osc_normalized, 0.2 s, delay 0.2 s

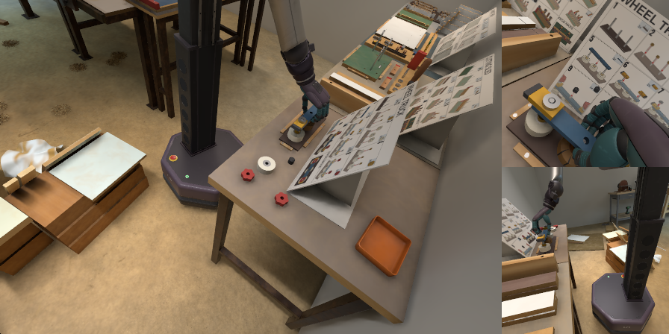R 465 104 896, -3 12 -99, 90 43 2, 25, tips 15 28 124, 21 69 125, 4 66 125, -13 63 122, -27 65 110. Base. Camera 794 -558 1412, -39 49 -78, 62 76 17

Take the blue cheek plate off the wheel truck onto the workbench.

[0.000, 0.000, 0.000, 0.000, 0.000, 0.000, 0.79, 0.000, 0.000, 0.000, 0.000, 0.000, 0.000, 0.000, 0.000, 0.000, 0.000, 0.000, 0.000, 0.000, 0.000, 0.000, 0.000, 0.000, 0.000]
